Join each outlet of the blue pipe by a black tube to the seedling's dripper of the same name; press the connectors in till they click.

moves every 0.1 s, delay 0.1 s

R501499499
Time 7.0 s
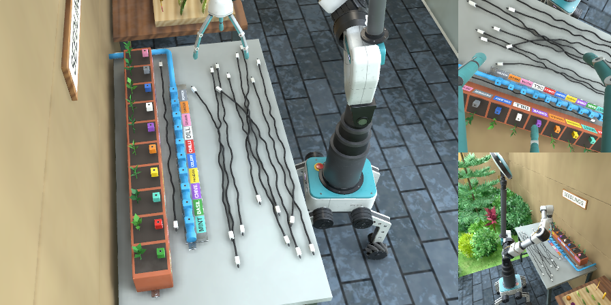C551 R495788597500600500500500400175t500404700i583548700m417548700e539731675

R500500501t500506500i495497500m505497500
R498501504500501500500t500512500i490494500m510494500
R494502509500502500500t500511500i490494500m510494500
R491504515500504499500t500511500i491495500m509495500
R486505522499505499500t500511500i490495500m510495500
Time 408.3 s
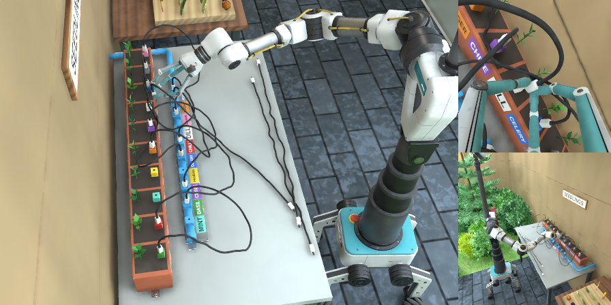C551 R434828582420550467446462575010t500487698i494507693m489505698e580797637

R488500494
R495499496500501500500
Rt500534485i478477484m540478477
R501498499
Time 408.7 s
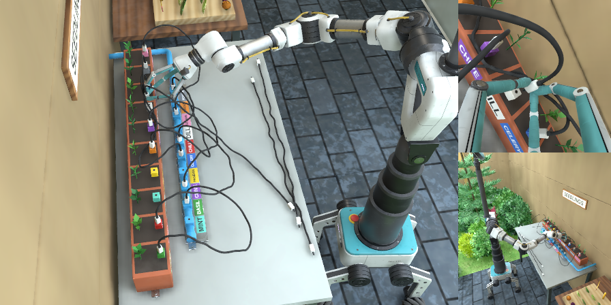C551 R429828580419549468446461575010t500487698i494507693m489505698e576797632

hold
hold
hold
hold
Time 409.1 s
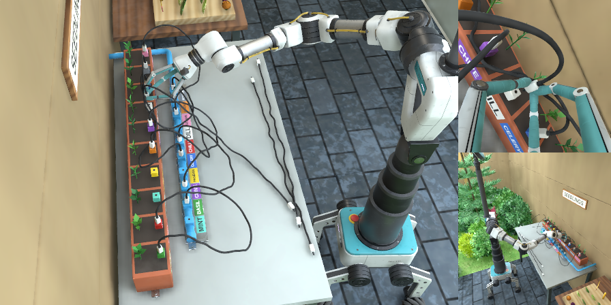C551 R429828580419550468447461575010t500487698i494507693m489505698e576797632

hold
hold
hold
hold
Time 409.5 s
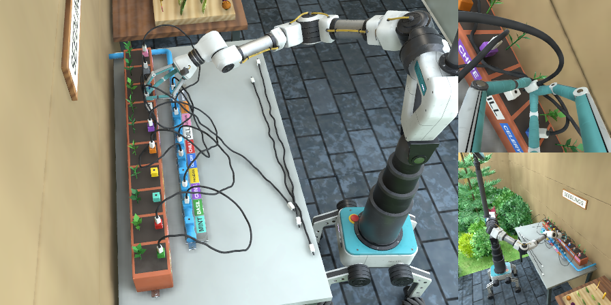C551 R429828580419549468447461575010t500487698i494507693m489505698e576797632

hold
R501499499499500501500
R502501499497500504500
R503504499495500506500
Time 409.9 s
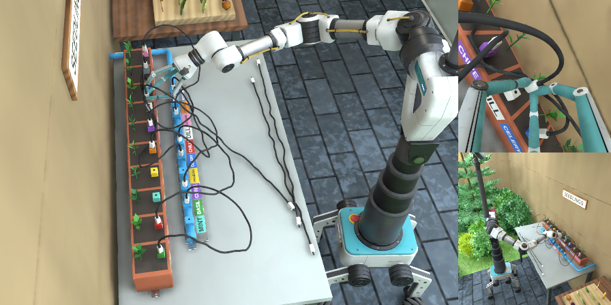C551 R429828580419549468447462575010t500487698i494507693m489505698e576797632

R504507499495500508500
R503507499495500507500
R503509499497500505500
R502509499
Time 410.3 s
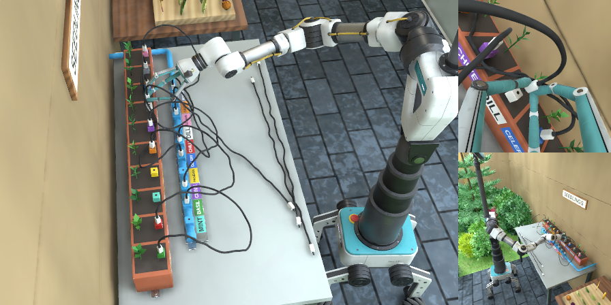C551 R430830580415540465450462578010t500487698i494507693m489505698e579802632

R502509499
R501507499
R501507499
R501506499
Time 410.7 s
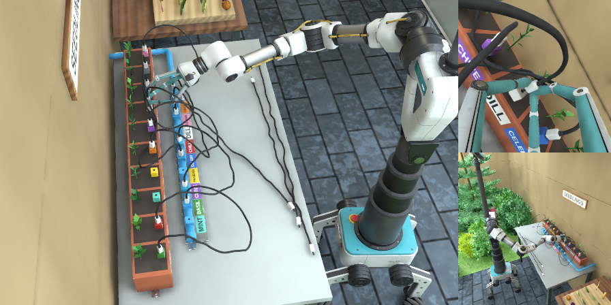C551 R430833580415539465451462578010t500487698i494507693m489505698e580805631

R502506498
R502507499500500500500
R501507499
hold
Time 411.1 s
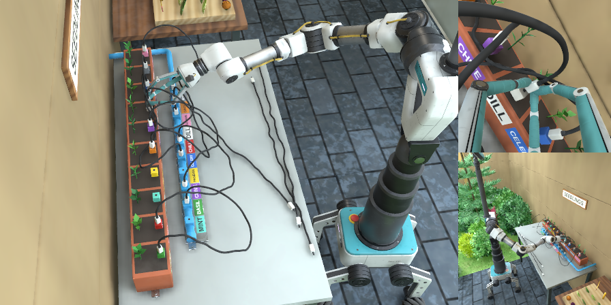C551 R430834580414538465451462578010t500488698i494508693m490505698e580806630

R501506499
hold
hold
R501507499
R501509499
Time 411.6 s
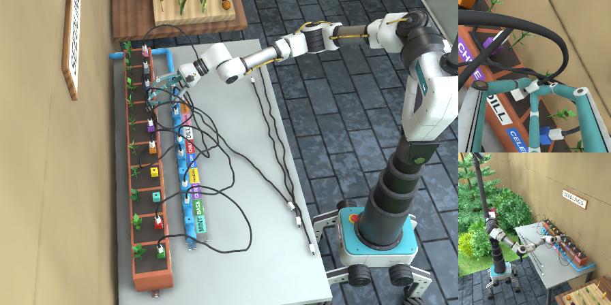C551 R430834580414538465451462578010t500488698i494508693m490505698e580806630

hold
hold
hold
R501510499500500500500t500539481i471472477m546473470
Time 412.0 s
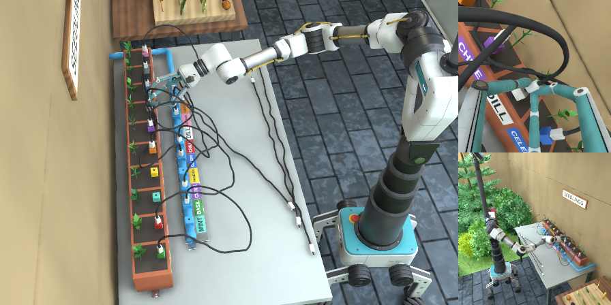C551 R430835580414538465451462578010t500488698i494508693m490505698e580807630

R502513500499500501500t500547474i462467467m555468459
R502515500t500548473i461466465m556467457
R501516500
R501518499
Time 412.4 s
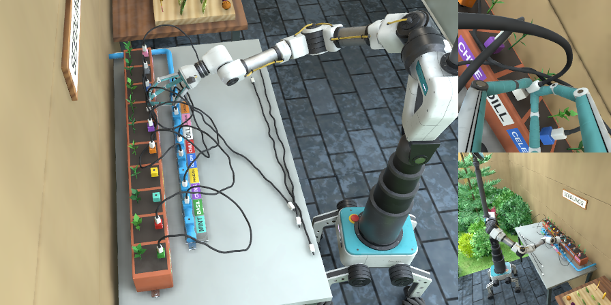C551 R430836580414535464452462579010t500489697i493509693m490506698e581808630

R501520499
hold
R500519500
hold
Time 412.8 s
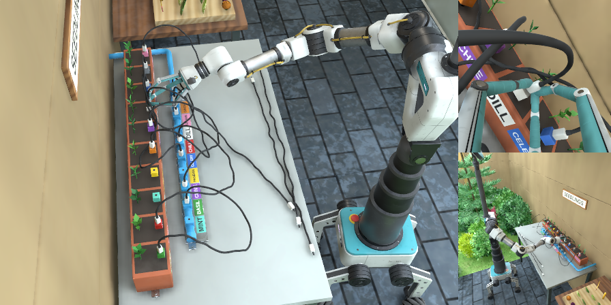C551 R430836580413534464452461579010t500490696i494509693m490507698e581809629

hold
hold
hold
R501506500t500544476i463466468m555468460
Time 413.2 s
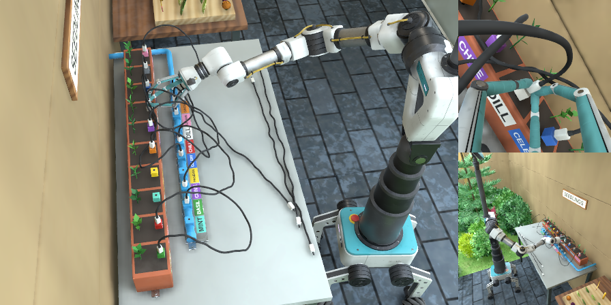C551 R430837580413535464452461579010t500490696i494509693m490507698e581809629

R500499499t500541479i467468472m551470465
R500496499t500538482i470470476m548472469
R500495499t500536483i472471478m546473471
R501495499t500535484i474472480m545475473
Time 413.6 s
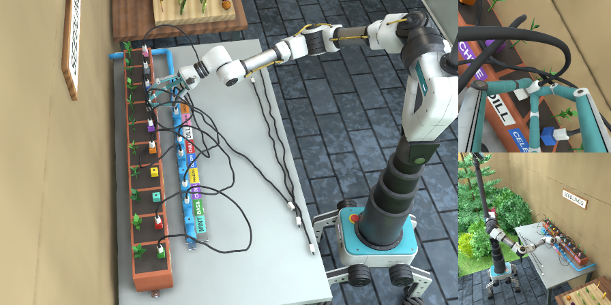C551 R430837580414537464451462579010t500489697i493509693m489506698e581808629

Rt500535484i475473481m544476474
Rt500534484i476474481m543477474
R501496498500500501500i477475482m543478475
Rt500534485
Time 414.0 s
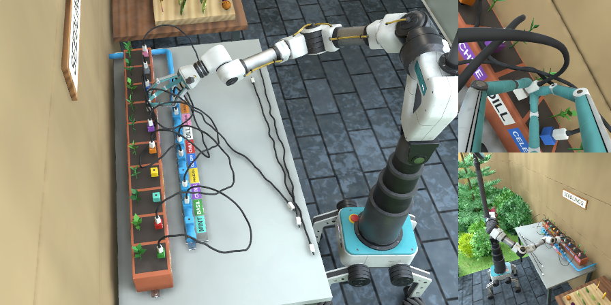C551 R430836580414537464451462579010t500488697i493508693m489505698e581808630

Rt500526490i482483488m533483484
Rt500509497i494493497m512494496
Rt500499500i501500500m500501500
Ri501500500m500501500
Rt500499499i502500500m500501499
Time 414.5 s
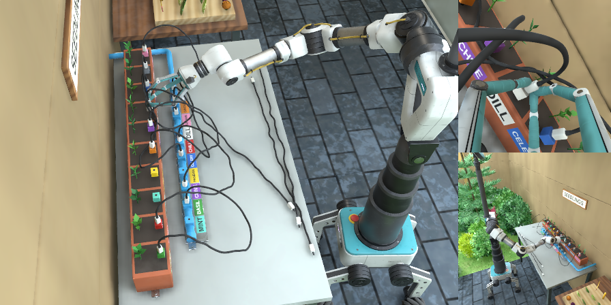C551 R430836580414536464451462579013t500486698i493509693m487506699e581808630

Rt500499499i503500500m500501499
Rt500495500i509502502m497503500
Rt500490501i518505504m495504500
Rt500492502i522506506m495503501
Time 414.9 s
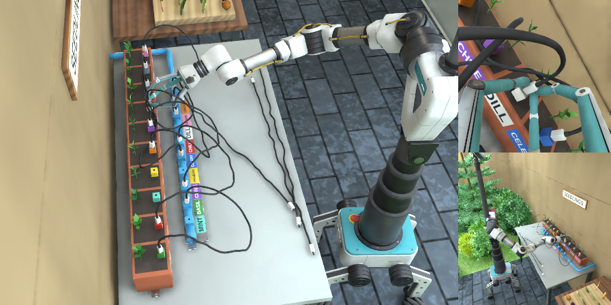C551 R430835580414536464451462579017t500483697i497511694m485508699e581808630

Rt500497502i522504505m497502501
R501500499499501499500t500501501i518499503
R501499500493503497500t500501500i513497501
R502499500487506495500i507496501
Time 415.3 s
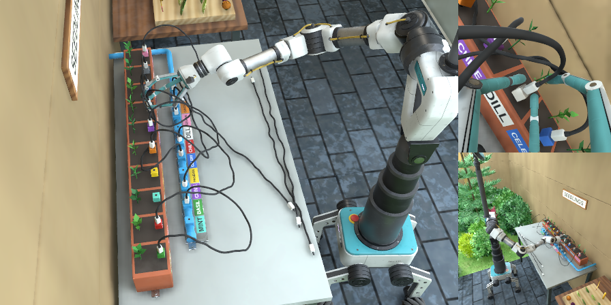C551 R430836580414536464451462579037t500476700i523516700m480511700e581808630

R502498500482508493500e501504497
R503498500482508492500i499498500
R505495502487505495500i494499499
R509494502493503497500i492500499
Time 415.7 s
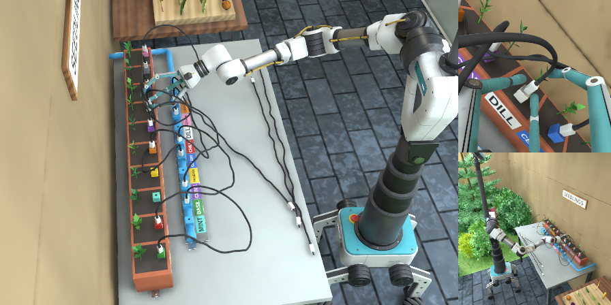C551 R430835580414536465456481588039t500477699i530511701m480511700e582810628

R515490505i493501499
R521486507500500499500t500502500m503499499
R529484510502500497500t500501500m502499500
R536484513503500494500t500509497i488493496m512493496
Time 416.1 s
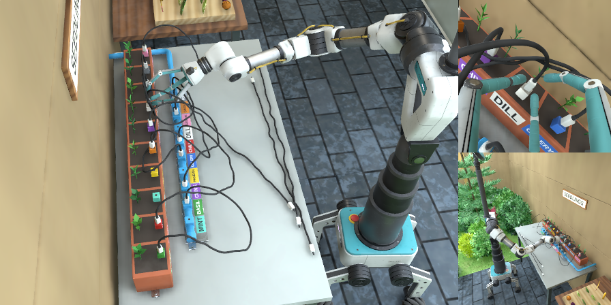C551 R434833582414537464458488590034t500477699i521512699m480511700e585811632

R542484515504500490500t500502500i498499500m501499500
R547484517506499486500t500504499i495497498m506497498
R550481519507499483500t500497502i503502502m495503502
R551478519508499480500
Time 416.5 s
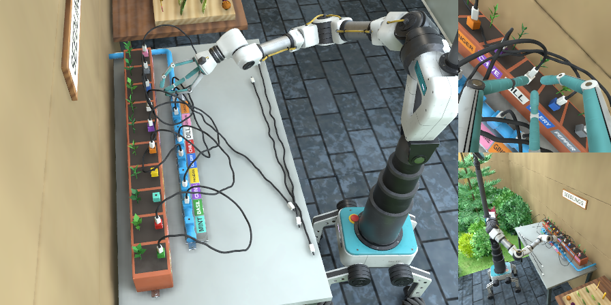C551 R448828588418547467457488589022t500482698i516509698m486508698e593806643

R550474518508500479500
R547473517509500479500e502459521
R538476513507499483500
R527482509505499487500
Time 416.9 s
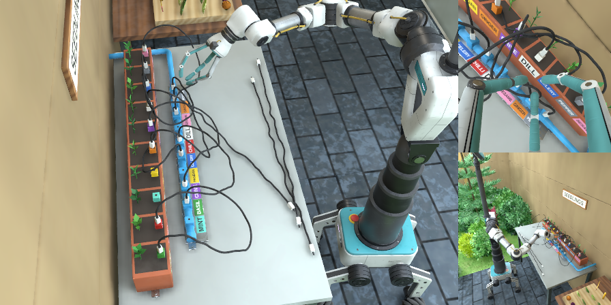C551 R466821595432568472454490588027t500480700i517510699m483510699e596793654

R515490504503499492500
R507495501
hold
hold
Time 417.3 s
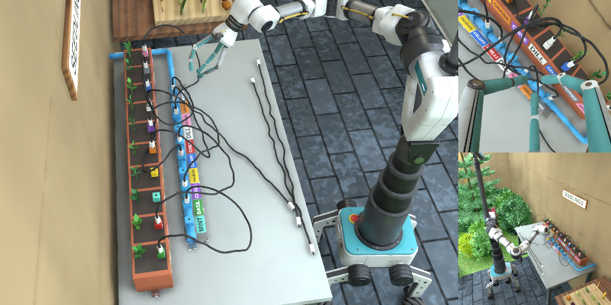C551 R473817598440576475452491588027t500480700i517510699m483510699e596786656

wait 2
R500499499
R498499497500499502500
R494499494501498504500
R490500491501497507500
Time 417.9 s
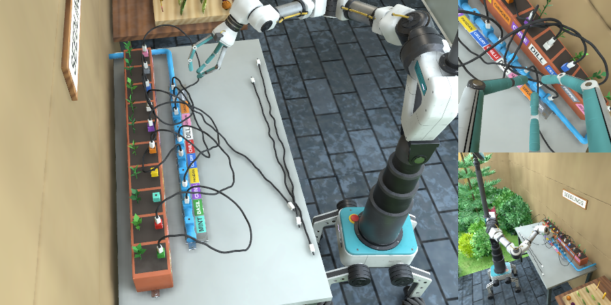C551 R473817598440576475452491587027t500480700i517510699m483510699e596786656

R486500488502495509500
R483499485502493512500e499506497
R481498481503492515500e499506497
R479497478504490518500e499508496
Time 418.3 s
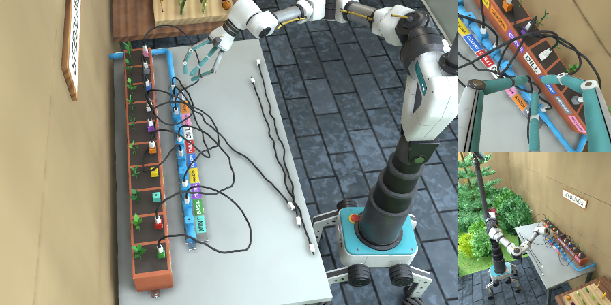C551 R467817594433569472448483584027t500480700i517510699m483510699e595789654

R478495477507489521500e499510495
R477490480510487524500e500511495
R478485483514486528500e501510497
R481480483517484531500e503509498
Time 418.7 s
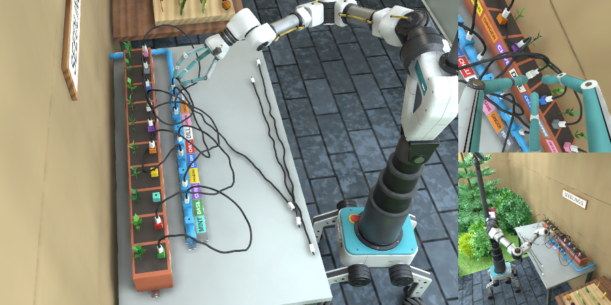C551 R458814586422553468444462573027t500480700i517510699m483510699e594792652

R487480478521482533500e504509499
R495480470524480535500e504509499
R506483460526477536500e504508499
R516484451527474536500e503506499
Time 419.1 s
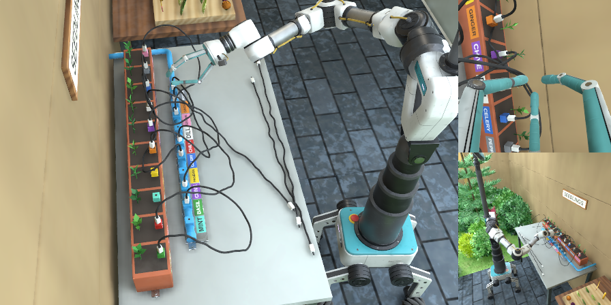C551 R453805578413529460453425546027t500480700i517510699m483510699e594795651

R527486444527472535500e502504499
R538492437528470533500
R548504433529468531500
R559518432530465529500e498499499
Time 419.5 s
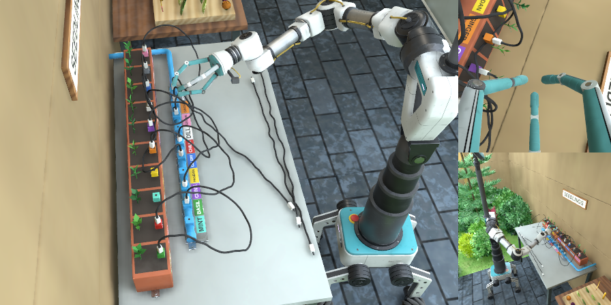C551 R463800557423511438482402504027t500480700i517510699m483510699e595796651

R568535435531463526500e498499499
R577551440533460524500e497499498
R585555435533456523500e488499492
R591539414529450523500e469498476
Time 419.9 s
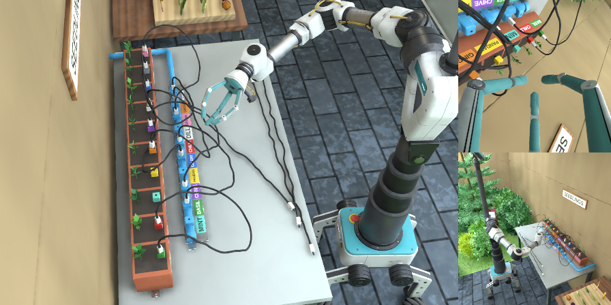C551 R489814533452519414521408467027t500480700i517510699m483510699e594796651

R593516397523448523500e451495459
R591500394520448523500e441489447
R589499407519450523500e441482442
R584504426521452523500e445476440
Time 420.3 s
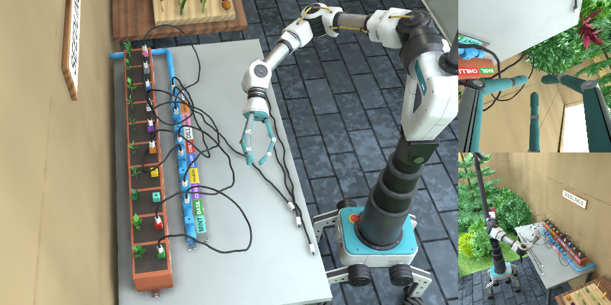C551 R520822503494536407561427468027t500480700i517510699m483510699e581794639

R576512445522455524500e452472440
R566517462523458524500e458469440
R555521477524462524500e465466443
R542522488525466524500e471465445
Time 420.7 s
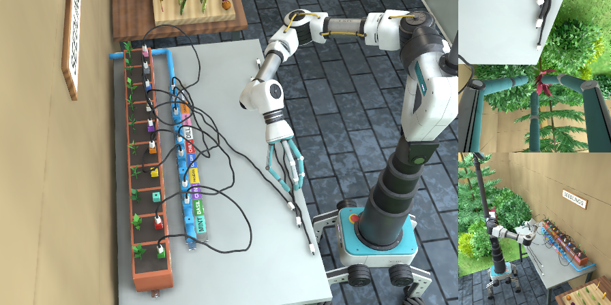C551 R550827482528562426589455496027t500480700i517510699m483510699e563785618

R530521496524470524500e476464446
R519518501523473523500e481465449
R511516505522476521500e486467454
R504512507521479520500e490470458
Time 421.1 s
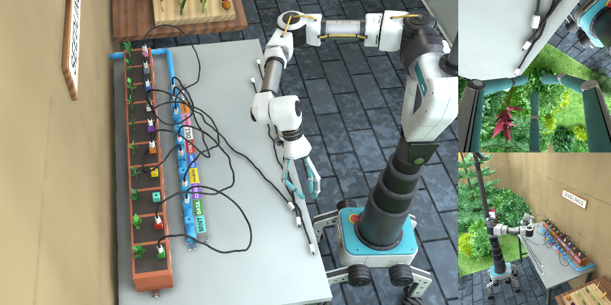C551 R563838482527589464595482526027t500480700i517510699m483510699e554773599

R499508508519482518500e493473463
R496505508516485517500e496476468
R494503507514488515500e498479473
R495501505511491512500e499483478
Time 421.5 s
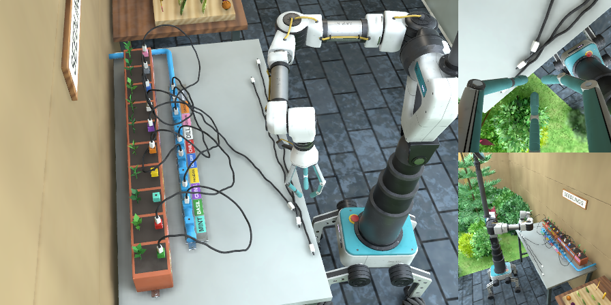C551 R561842487511599489590495544027t500480700i517510699m483510699e551763585

R495500504509493509500e500488482
R497500502506496506500
R498499501504498504500
hold
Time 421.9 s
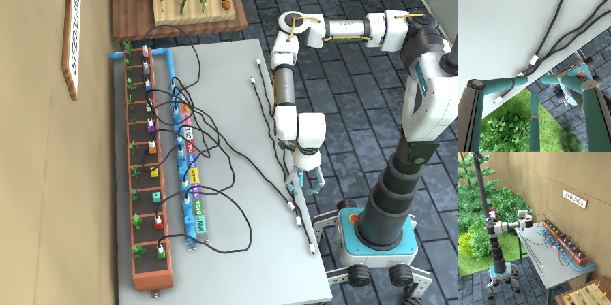C551 R558842489502600499586499550027t500480700i517510699m483510699e551757578

hold
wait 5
R502500500
hold
hold
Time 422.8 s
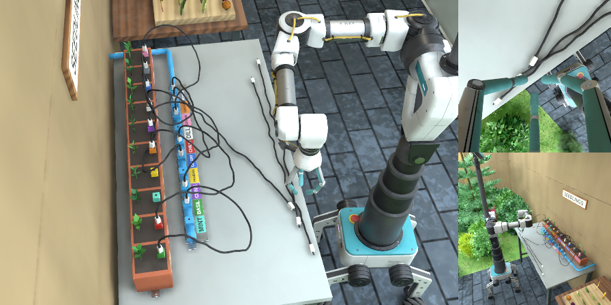C551 R558842490500600500586500551027t500480700i517510699m483510699e551757577

R501500499
hold
R500501499
R498509500
R496520501
R494531502500501500500
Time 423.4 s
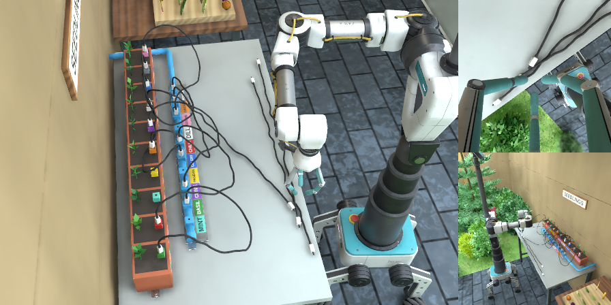C551 R558843490500600500586500551027t500480700i517510699m483510699e551757577

R492536503500502500500
R492539503500502500500
R491539503500502500500
R494535502
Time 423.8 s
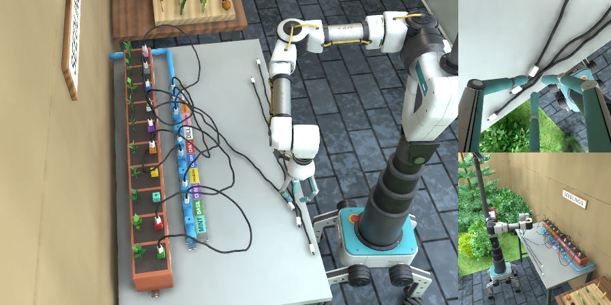C551 R555856491501600500587499549027t500480700i517510699m483510699e551764578

R496529501
R497520499
R495514497
R491507493
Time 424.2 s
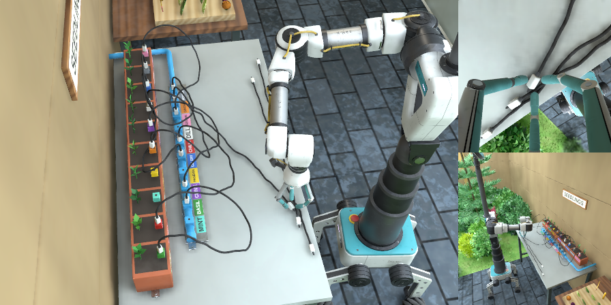C551 R553866492501600500588499548027t500480700i517510699m483510699e551770577

R488503492
R490502492
R494504495
R498505497
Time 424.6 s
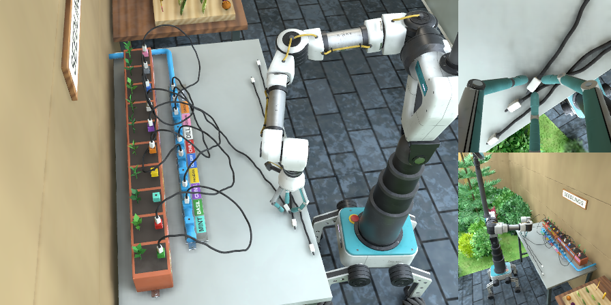C551 R549868489501600500588499548027t500480700i517510699m483510699e552772575

R499506499
hold
Rm498498501
R500504500500501501500
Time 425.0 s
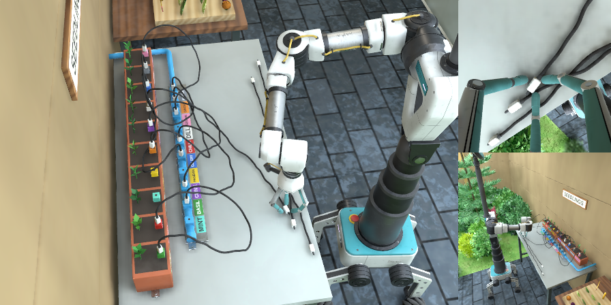C551 R549869489501600500587499548027t500480700i517510699m484512698e552773575

Rm498497502
hold
Rm497496502
Rm496496502
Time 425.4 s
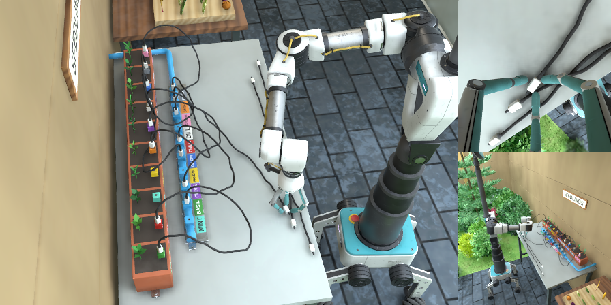C551 R549868489501600499588500548027t500480700i517510699m484511698e552773575

hold
R499501500m496496503
R500499500501501501500m495496503
R501499500501505501500m495495503
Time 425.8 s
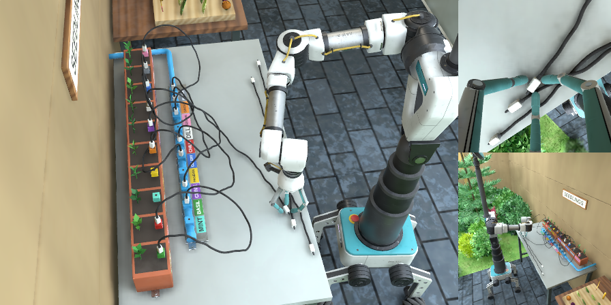C551 R549868489501600499588500548027t500480700i517510699m484511699e552773575

R503501499501509501500t500504500i497498500m501495500
R503502499500508501500t500506500i496497500m506496499
R502503499t500506500i496497500m507496499
Rt500501500i500499500
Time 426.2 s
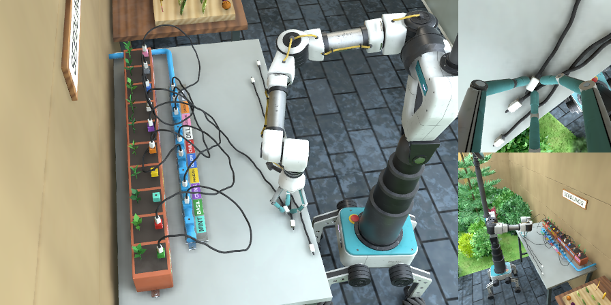C551 R549868489500600500591500541020t500484700i515509700m486508700e552772575

Rt500509497i490494496m511493496
Rt500523491i473484488m527484488
R500503501499500499500t500535484i460476478m539477477
R500502502493499497500t500536483i464475478m536475477
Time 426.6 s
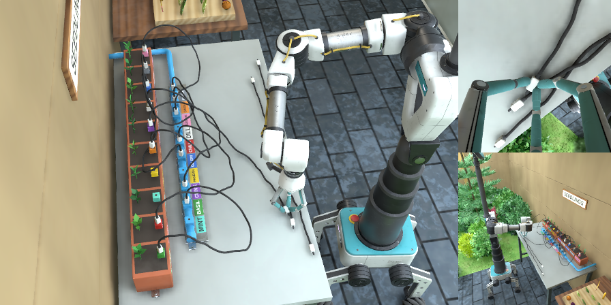C551 R549868489500600499592500540010t500486699i507508697m495507698e552773575

R499502504487497494500t500532486i471478482m530477481
R499502505482493493500t500533485i469476480m532476479
R499503506479490493500t500535484i467475478m534475477
R499504505478486495500i467475479
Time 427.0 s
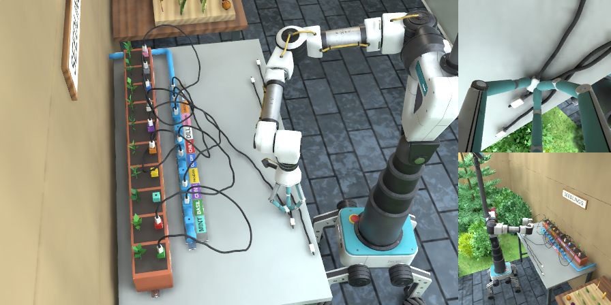C551 R549869489507598484589501545007t500487698i504508696m497508697e552776585

R499505505477482497500
R499507504476478499500
R499507504475476502500
R498507503474473506500
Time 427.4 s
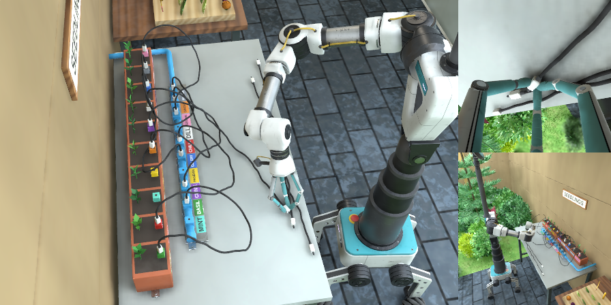C551 R549869489517590460578512562007t500488698i503508696m496508697e558787601

R498508503472471510500
R498509503470468514500
R499509503471470516500
R499507501480479512500m537475477
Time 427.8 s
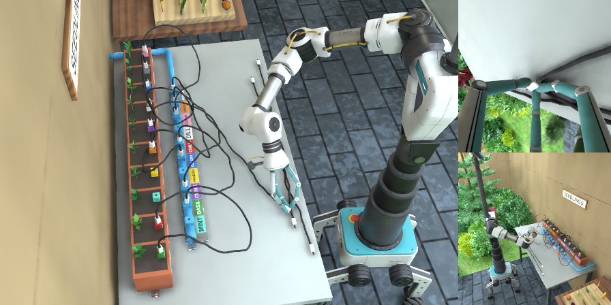C551 R549869490525578442554538575008t500488698i500508696m493507697e566800612

R500501499490490507500
R501490497i477476482
R502478497
R502469498t500531487i481478486m537480480
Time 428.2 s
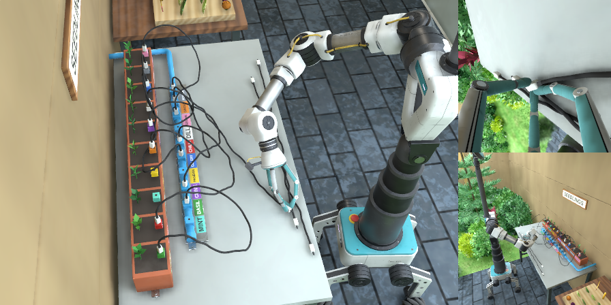C551 R549868490529570434535556575009t500487698i495508694m490505698e571806614

R501469499t500525491i489483492m530484486
R501479500m530484485
R501490500
hold
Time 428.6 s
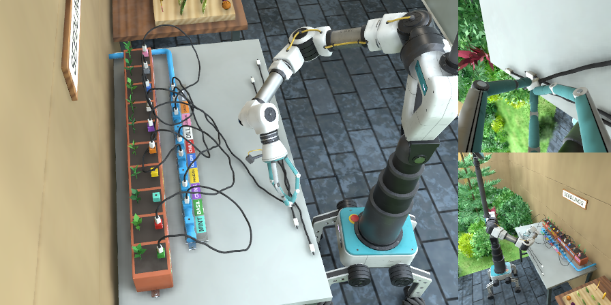C551 R549859490528570434535557575010t500488699i494508694m489505699e569802616

hold
R501499499
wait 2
R498501500502504502500
R496502502504509503500
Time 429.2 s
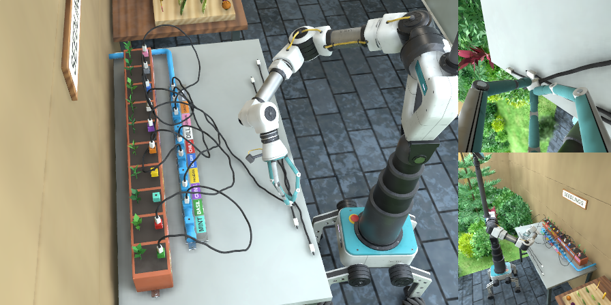C551 R549858490528569434535557575010t500488699i494508694m489505699e569802616

R493504504507515505500
R492505505509519507500
R491506506510521508500
R491506506510521508500t500528488i485480489m535481481e490474506
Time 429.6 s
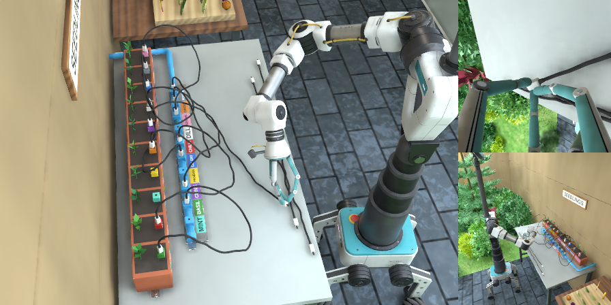C551 R546860491515575436543553573010t500488699i494508694m489505699e569797619

R491506505510520507500t500531486i481478486m539479478
R491507504509519507500t500534484i478476483m543477475
R493509502507515505500
R496512501504510503500t500530487i482478486m539479478
